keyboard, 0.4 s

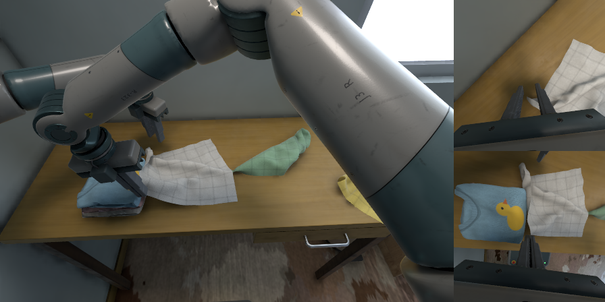R -216 488 291, 16 98 7, 99 -16 4, 2. L -238 529 529, -3 100 9, 86 7 -50, 33. Base. Head -3 49. Camera 1419, 0 75 66, 100 0 0

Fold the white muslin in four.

R> x1 L> d19 r32 w11 k1 q15 l2 x4
